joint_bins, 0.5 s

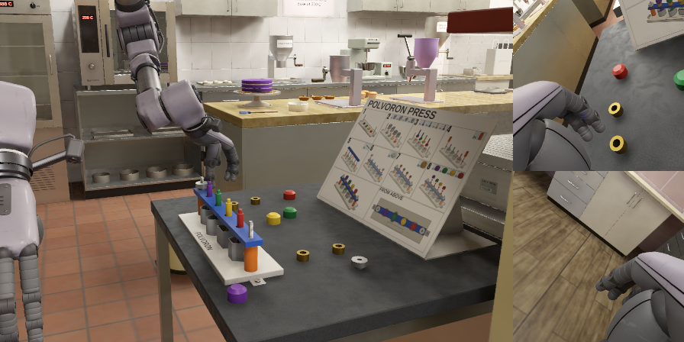R joints 39 -20 31 147 38 -152, 620 59 124, 0 0 -100, 100 0 0, 96, tips 15 -12 123, 26 105 124, 5 106 125, -16 106 122, -40 102 103. L joints -40 14 105 -16 -90 136, 81 442 86, 0 0 -100, 58 -81 0, 61, tips 19 -10 125, 24 -86 125, 5 -86 125, -11 -40 66, -27 -38 59. Torso joints 725. Base. Camera 1143 117 397, -90 35 -25, 36 93 0

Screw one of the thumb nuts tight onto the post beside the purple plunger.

128 128 129 128 128 128 255 128 128 128 128 128 128 128 128 128 128 128 128 128 128 128 132 123 127 123 126 125 185 125 130 128 128 128 128 128 128 128 128 128 128 128 128 128 128 128 128 128
